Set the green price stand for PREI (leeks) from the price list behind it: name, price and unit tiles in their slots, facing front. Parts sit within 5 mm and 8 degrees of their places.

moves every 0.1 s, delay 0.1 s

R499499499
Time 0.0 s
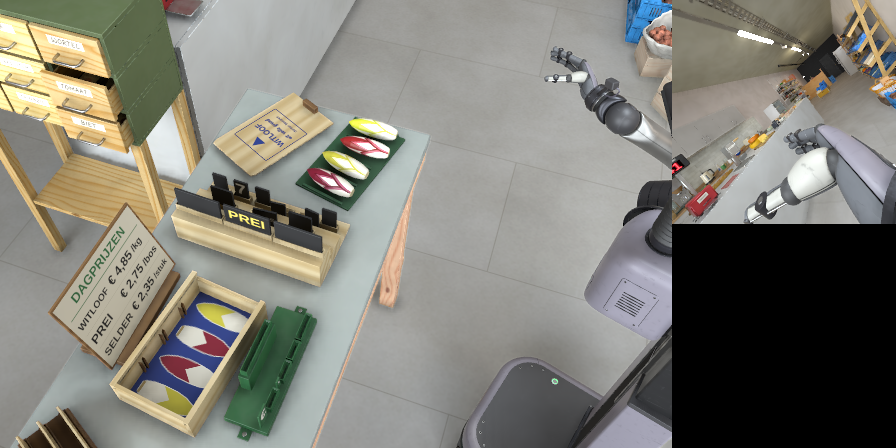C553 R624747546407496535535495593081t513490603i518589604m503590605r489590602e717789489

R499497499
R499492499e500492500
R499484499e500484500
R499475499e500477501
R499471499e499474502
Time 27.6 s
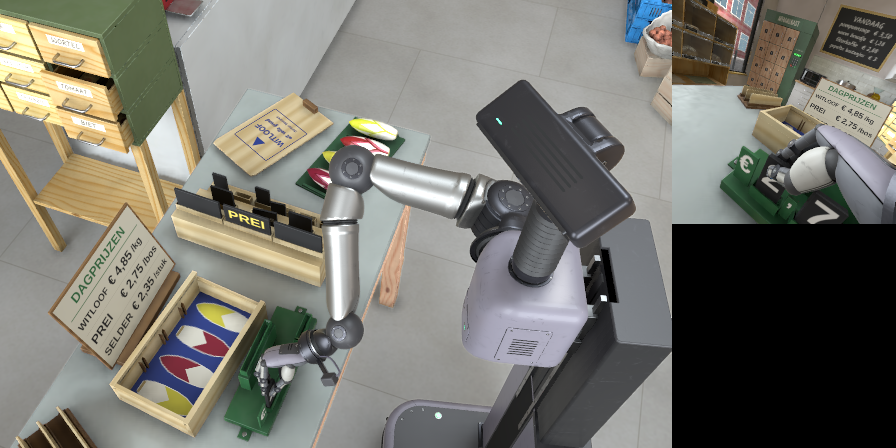C553 R467801370470585457405478523000t513531604i517544606m503543604r489540602e507725444

Re500502500
hold
hold
hold
hold
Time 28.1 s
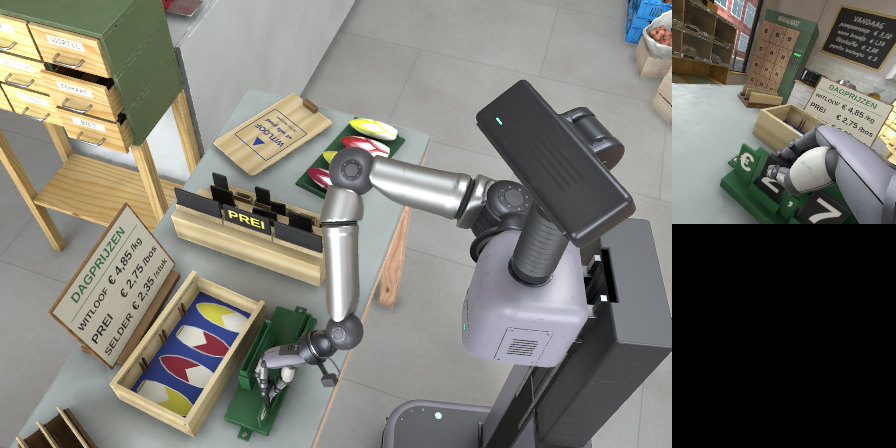C553 R467802371470585457405478523000t513531604i517544606m503543604r489540602e507725444

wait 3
Rt502521491i499484493m500496498r501498499
Rt500505499i500496499m500499500r500499500
R501499500t500499500i500501500m500501500r500501500
R501498500t500498500i500503500m500503500r500503500
R500498499t500498500i500504500m500504500r500504500
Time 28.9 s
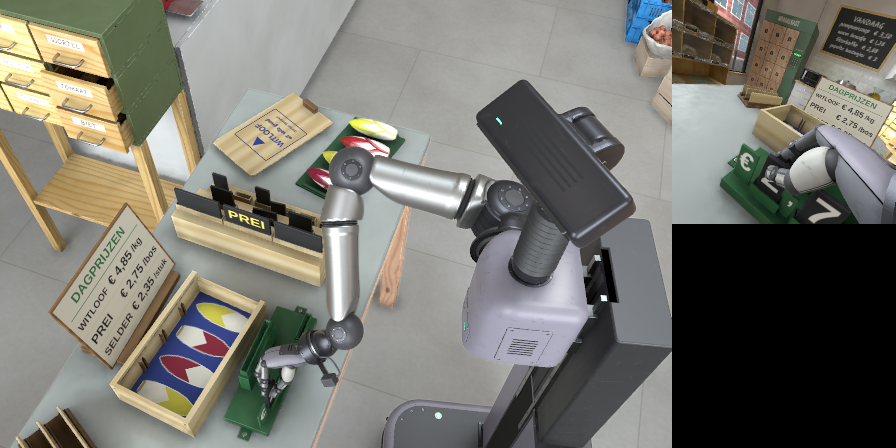C553 R467801371470585457405478523003t514528604i517545606m503543604r489541602e507725444

R500496499t500496499i500507499m500506500r500507500
R500490499t499488499i500516498m500513501r500518500
R501482500t499489500i500516499m500513501r500517500
R500465502502497502500t499494500i500511499
R499451505505494505500i500503500
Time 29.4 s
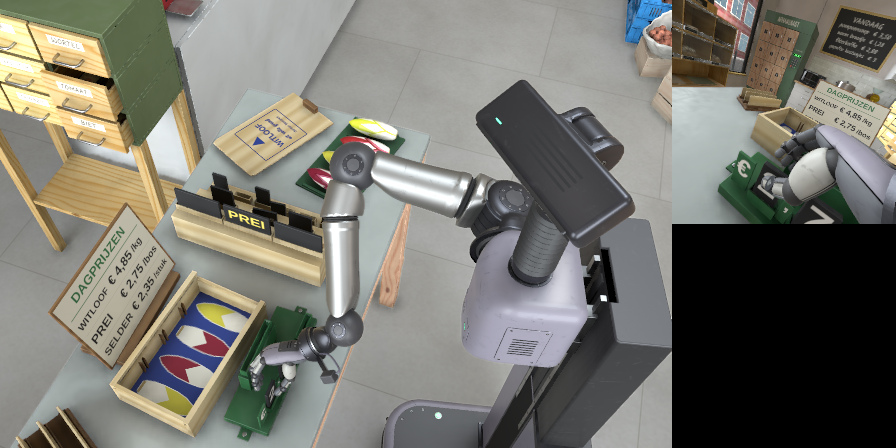C553 R467797371470585457405478523029t513518604i517560605m503558605r489559602e508723445

R497447511509490508500t500501500
R494453519511487509500e523462524
R491463530512485510500
R489471539513484510500
R488481547513484510500m501501500
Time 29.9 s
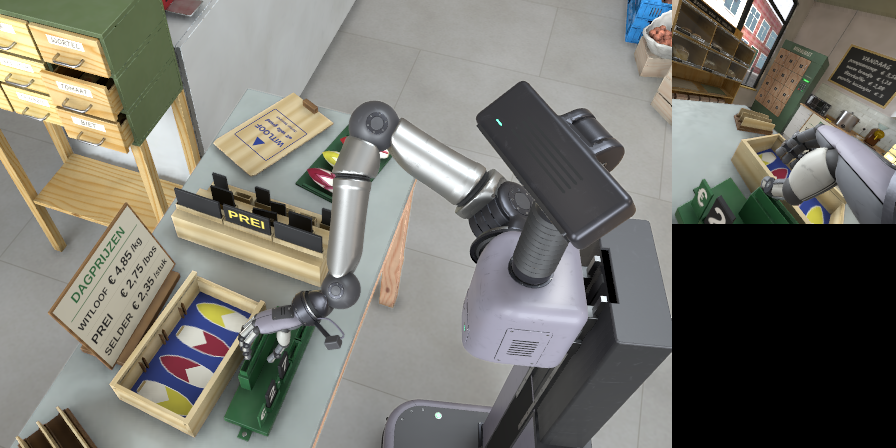C553 R463776380466587464407464501030t513518604i517561605m503560605r489561602e516706453

R488489552514484509500
R489495555514485509500
R490498557514485508500
R492500557514484508500
R494500557514484507500
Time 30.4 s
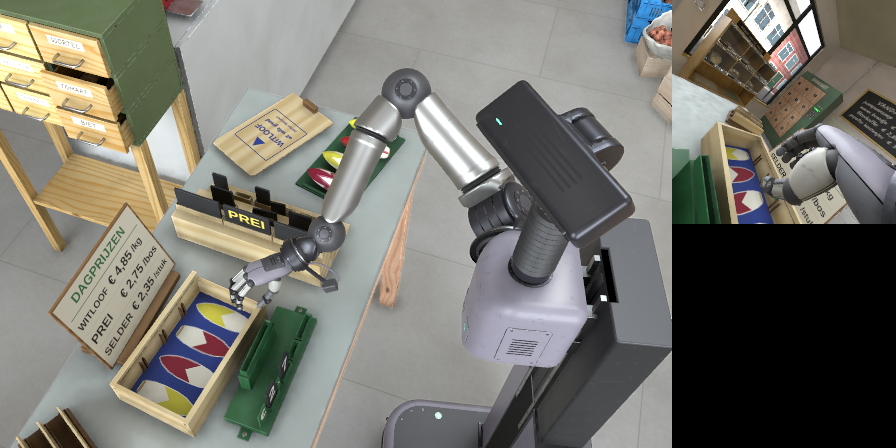C553 R458772405461588474417454470030t513518604i517561605m504561605r489561602e531703471

R496500557515484507500
R498499556515484506500
R500499556515484505500
R502500557515484504500
R504500558516484504500
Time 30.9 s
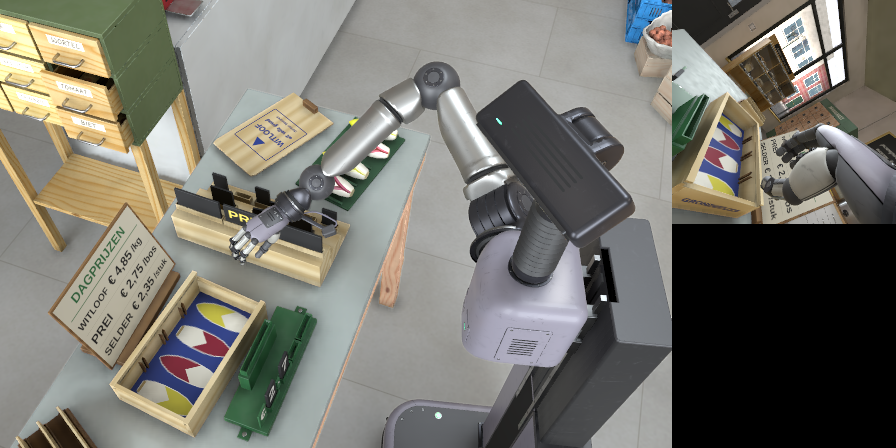C553 R456772432457589484433457439030t513518604i517561605m504561605r489561602e547710485

R506500558516484504500e523520513
R508500557516484503500
R510499556515484503500
R512502557515484502500
R514505556516484501500
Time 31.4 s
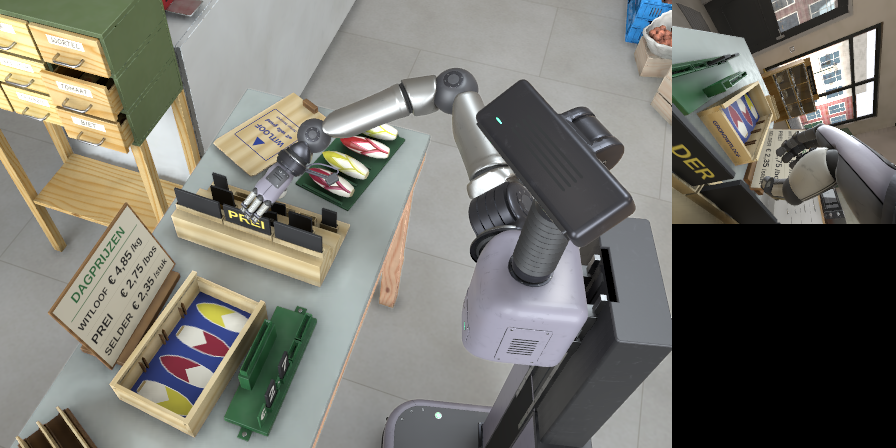C553 R459773459455589495454471416030t513518604i517561605m504561605r489561602e558719491

R514512552516484500500
R514518545516483500500
R512527535516483500500
R510533526516484500500
R506535516513488499500
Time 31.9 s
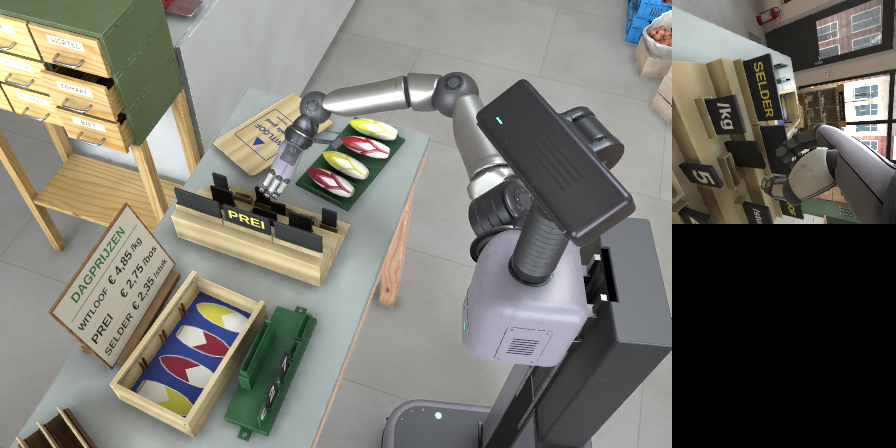C553 R465781481454589505479494402030t513518604i517561605m504561605r489561602e559722492

R504532509508493499500
R502524503504497499500
R501515500
R500507499
hold
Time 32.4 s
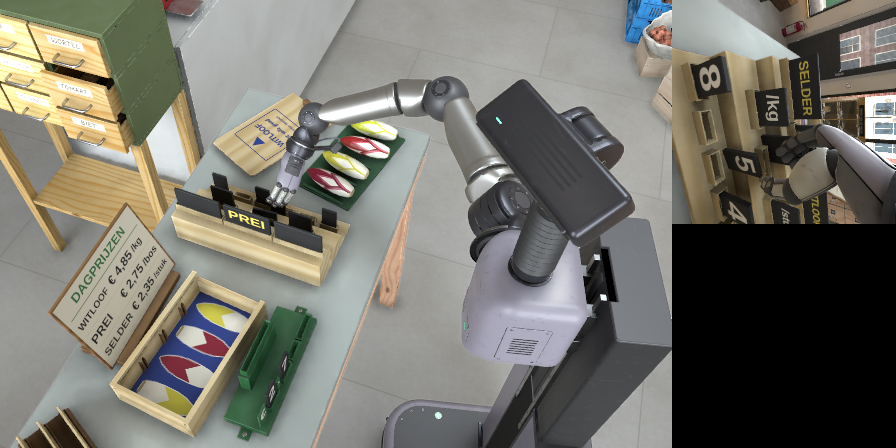C553 R467793485454588509488504401030t513518604i517561605m504561605r489561602e554724491

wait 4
R501498498
hold
hold
hold
R500506499500499501500t500503500i501497500m500497500r500496500
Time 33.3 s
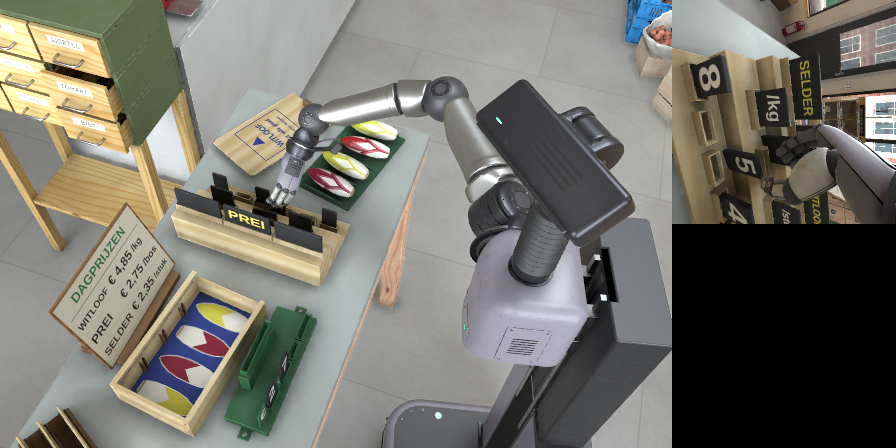C553 R467793485454588509488504401030t513518604i517561605m504561605r489561602e554724491

R500514499t500504500i501496500m500496500r500495500
R500522498i500496500m500496500r500495500
R500524499t500503500i500496500m500496500r500495500
R501521499t500503500i500496500m500496500r500495500
R501515499i500496500m500496500r500495500
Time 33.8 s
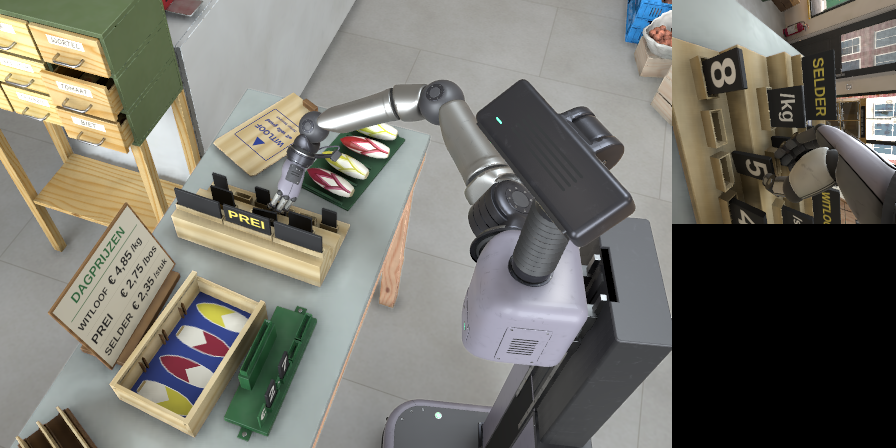C553 R466800485453588509489504401022t513522604i518556605m504556605r489556602e552727490

Rt500503500i500496500m500496500r500495500
R500502499t500503500i500496500m500496500r500495500
Rt500503500i500496500m500496500r500495500
Rt500503500i500495500m500496500r500495500
Rt500503500i500495500m500496500r500494500
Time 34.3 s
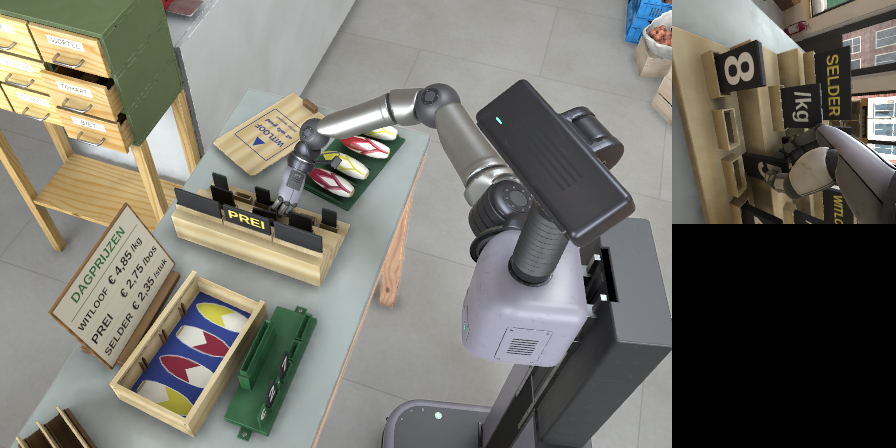C553 R467804485453588509488504401012t513526604i518550605m504550605r489548602e550728490

Rt499503500i500495500m500496500
Rt499504500i500495500m500496500
Rt500499500i500498500m500495500
Rt501506498i499496498m500499499r501498500
Rt502520492i499489494m500497497
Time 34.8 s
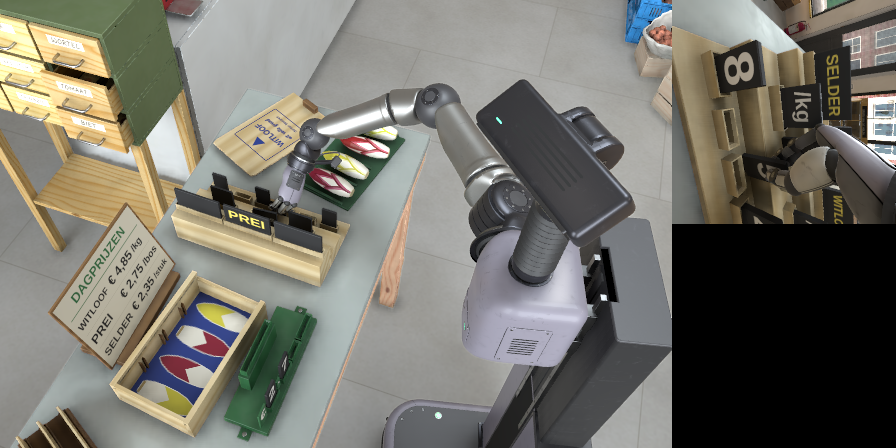C553 R467804485453588509488504401004t513528605i518545606m504544605r489542602e550728490

Rt504532484i498483491m500494496
Rt504533482i498481490m500493496r501494497
Ri498480490m500492496r501493496
Rt504531483i497479489
Rt503530483
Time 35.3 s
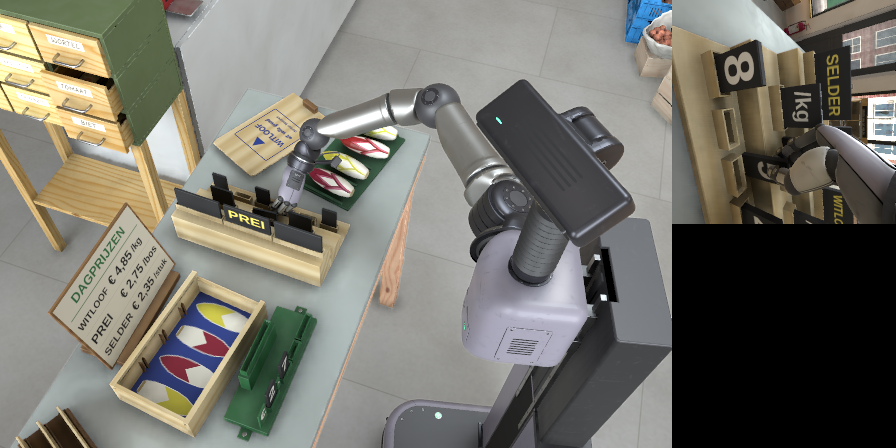C553 R466804485453588509488504401000t514532603i518545605m503543604r490541602e550728490

Rt504529484i498477488r501496498
hold
Rt503530484
Rt502530483
Rt501530483
Rt500530483
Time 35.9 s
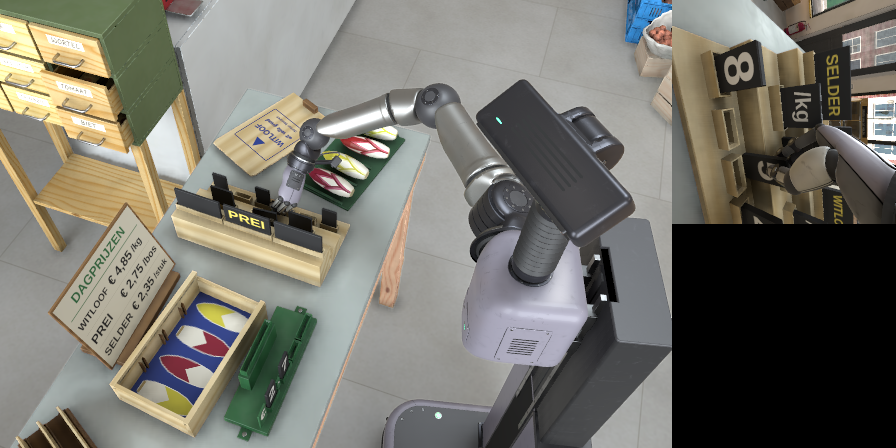C553 R466804485453588509488504401000t515532603i518545606m502542604r490539601e550728490

hold
hold
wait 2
R501490499
R500478499
R500459499
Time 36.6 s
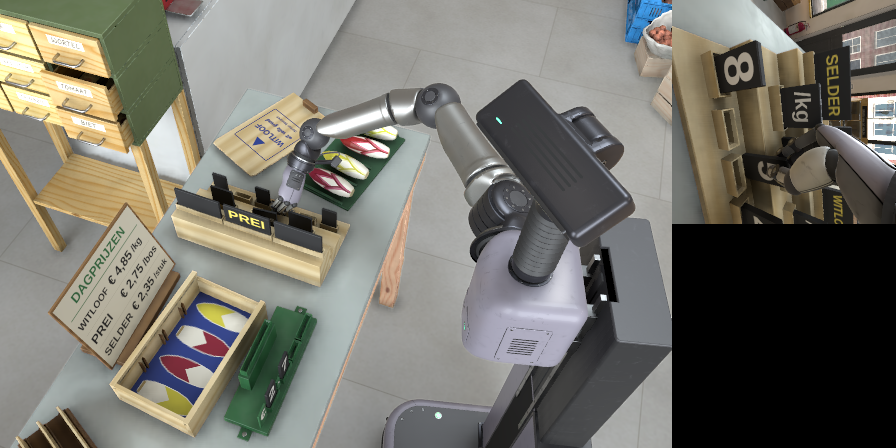C553 R467803485453588509488504401000t514532603i518545606m502542604r490540602e551728490

R500446497499501502500
R496439493497505506500
R491441488495509511500
R483447480492511514500
R477454472491512515500
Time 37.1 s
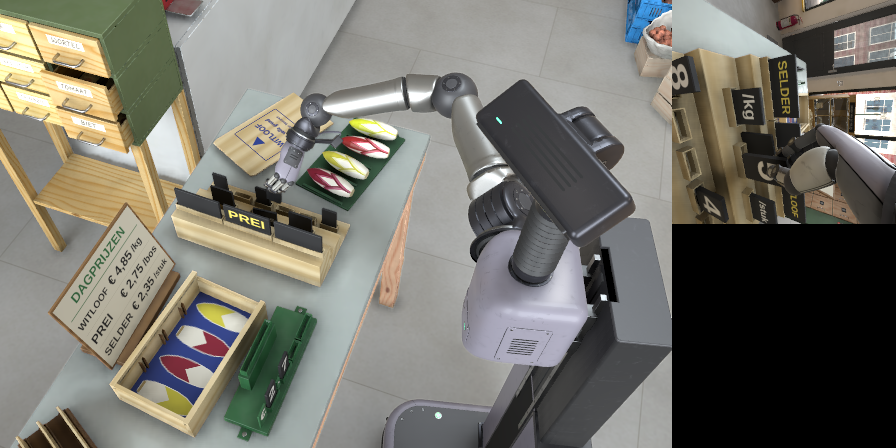C553 R465781483448585509483500401000t514532603i518545606m502542604r490540602e559723492

R471462464490512515500
R467469457489512515500
R466477450489512514500
R468483445488513513500
R473490441488513511500
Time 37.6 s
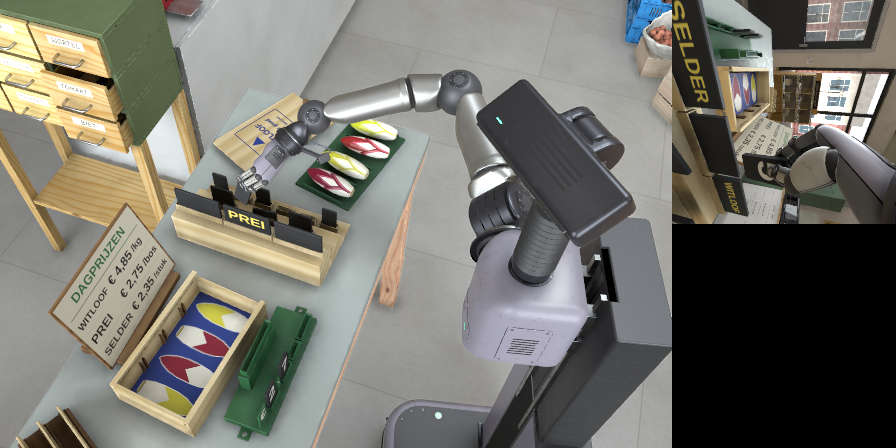C553 R451763466431572508467478408000t514532603i518545606m502542604r490540602e559721492

R479496438487514510500
R488498435486516507500
R497499435486517504500
R507499438487518500500
R514499442488518497500
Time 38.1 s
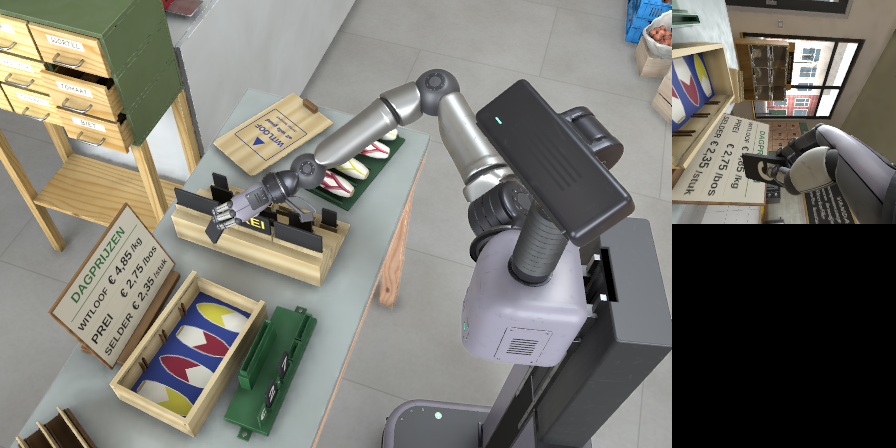C553 R442761439425565511451456425000t514532603i518545606m502542604r490540602e546716487

R520499448490518493500e472475474
R524499454492518490500e474473471
R527500460494518488500e477471468
R529501463496518487500e478472465
R529505467497518486500
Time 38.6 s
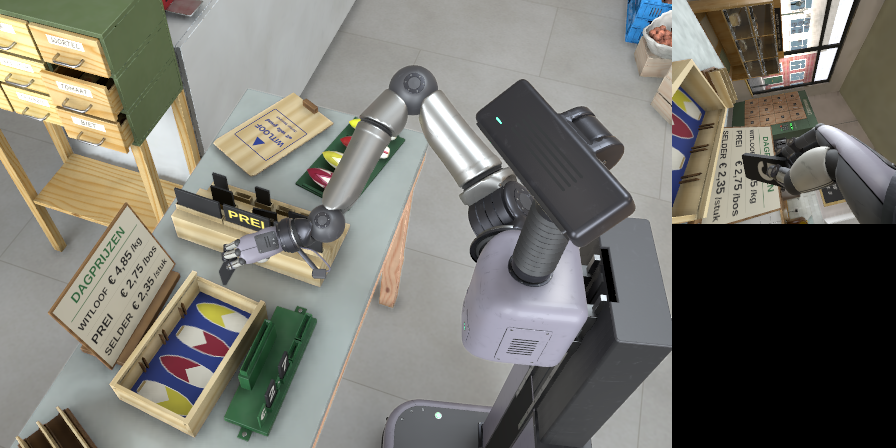C553 R451761416437575520428453450000t514532603i518545606m502542604r490540602e534703474

R530509469498518485500
R529514472499517484500
R528518474501517484500
R525522478502517484500
R523525481503517484500
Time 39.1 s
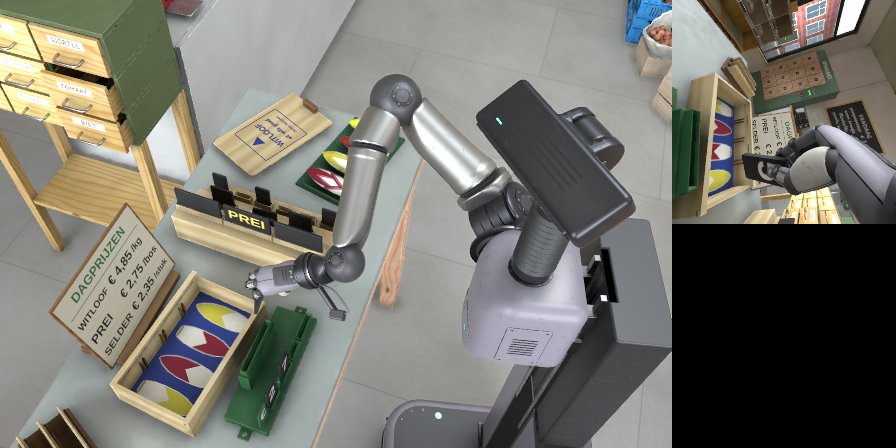C553 R465766403464587532408471474000t514532603i518545606m502542604r490540602e524695456

R519528484504517485500e478511466
R515531487505516485500
R511538490505516485500
R508542493505515486500
R505541495504511490500
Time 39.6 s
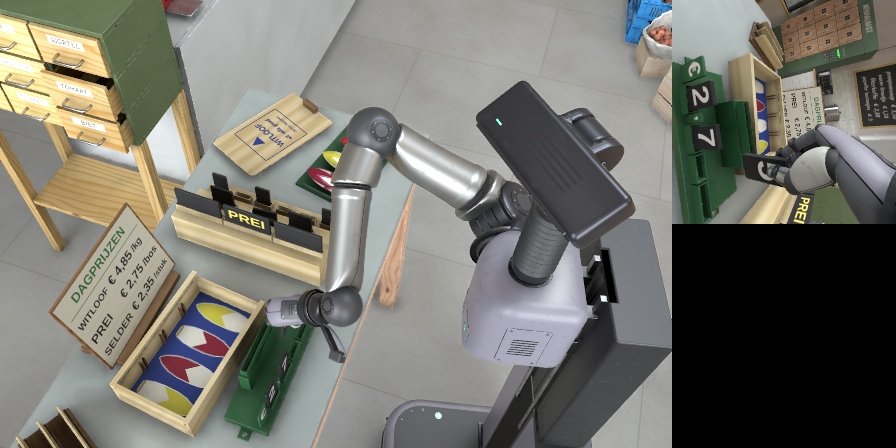C553 R474780396495590543400495499000t514532603i518545606m502542604r490540602e514700440

R502535497503506494500
R501525499
R501515500
R501507500
hold
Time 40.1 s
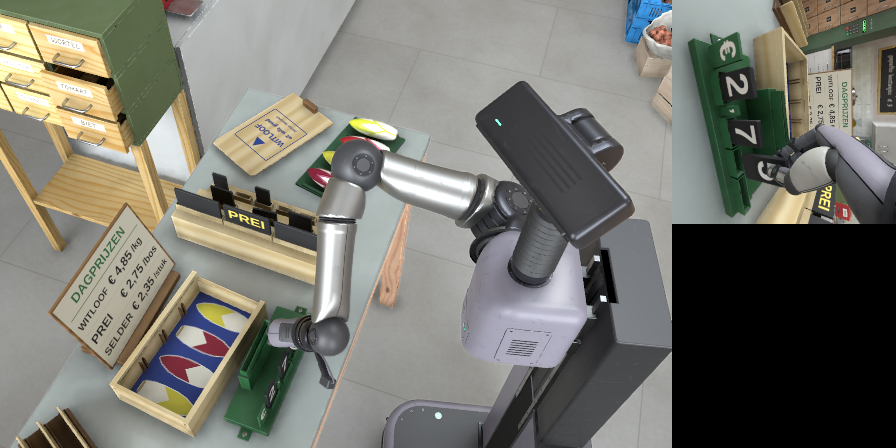C553 R476795395509588547401505510000t514532603i518545606m502542604r490540602e508709432

hold
hold
R501500500500500502500
R501502501499500505500
R501504501499500506500
R501505500
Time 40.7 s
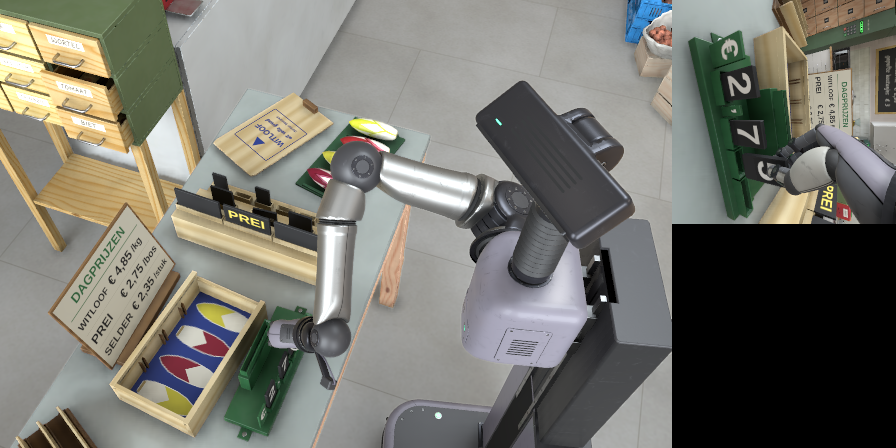C553 R476796395507588547400503509000t514532603i518545606m502542604r490540602e508709432

R501506500
R501506499
R501507499
R500507500
R500506500
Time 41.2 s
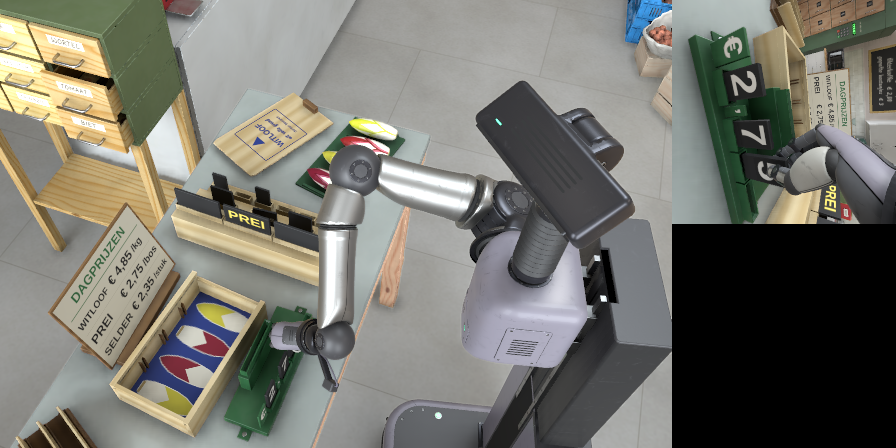C553 R476799396504589546400499509000t514532603i518545606m502542604r490540602e507711431

R500506500
R501506500
R501506500
R501505499
hold
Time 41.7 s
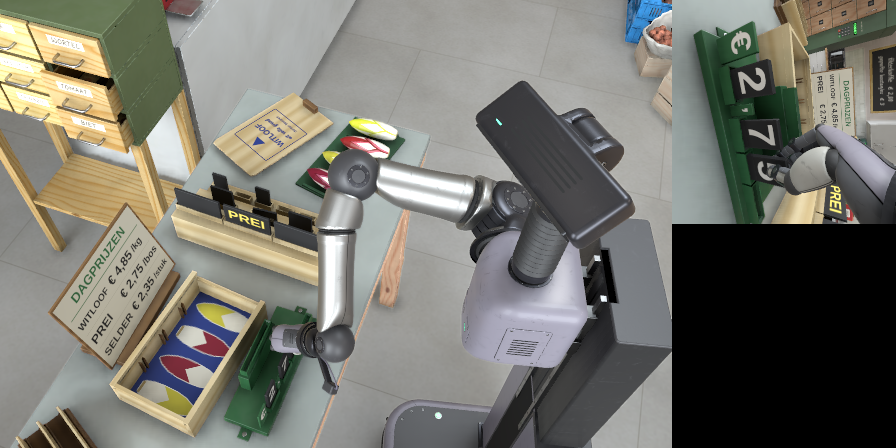C553 R476802396504589546400499509000t514532603i518545606m502542604r490540602e507713431

R500501499
hold
hold
Rt502519492i498486494m501496498r500498499
R501499499t500503499i500498499m500499500r500499500
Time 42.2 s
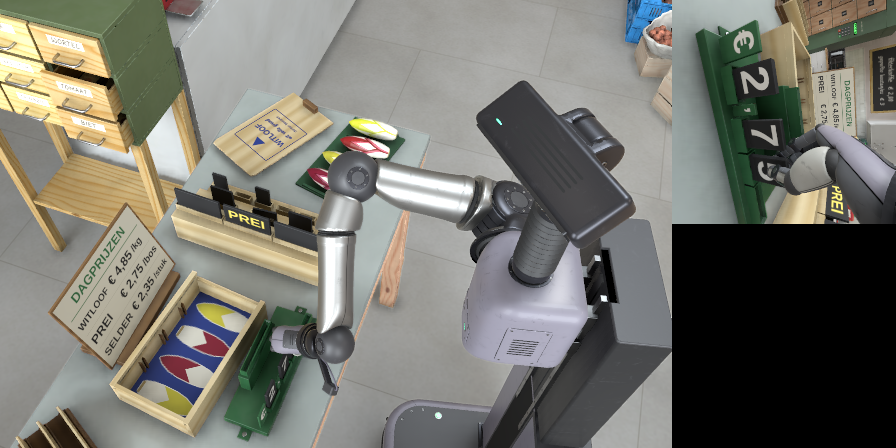C553 R476802396504589546400499509000t514532603i518545606m502542604r490540602e507713430

Rt500499500i502501500m500501500r500501500
R500497500t500498500i503502500m500502500r500503500
R500497500t500497500i501503500m500504500r500504500
R500495500t500495500i500508500m499508500r500509500
R501490499t499487500i500514499m500515500r500516501
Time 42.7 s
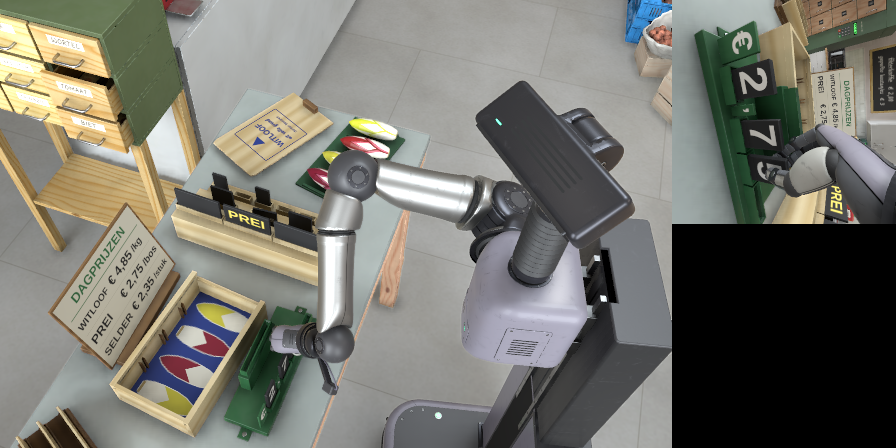C553 R476802396504589546400499509007t514528604i518548606m502546604r490543602e507713430

R501482500500499501500t499491501m501513501r500513500
R499466501499496502500i500507500r500509500e509479515
R495451505498492504500r500506500e515470526
R489447510496487507500
R482452517495483509500r500502500
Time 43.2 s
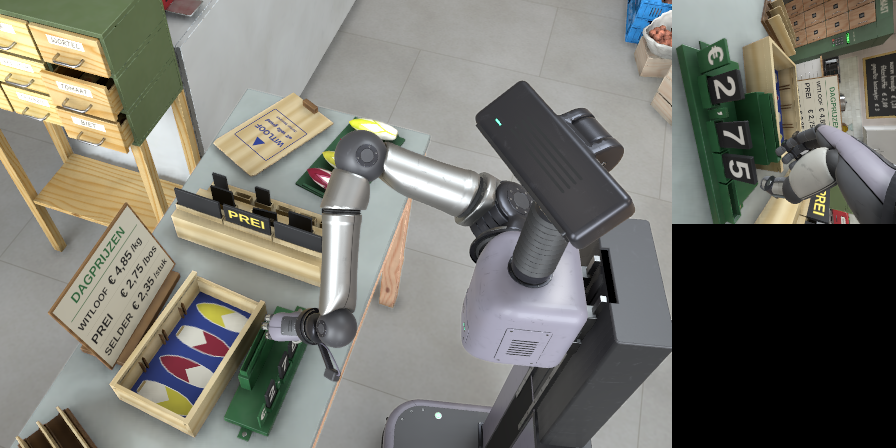C553 R474788397498590544400496503030t513518605i518561606m503560605r489560602e510706435

R475461525495481510500
R469470532496480510500
R466480539497480510500
R467488543497479510500
R471495547498479510500e532519553
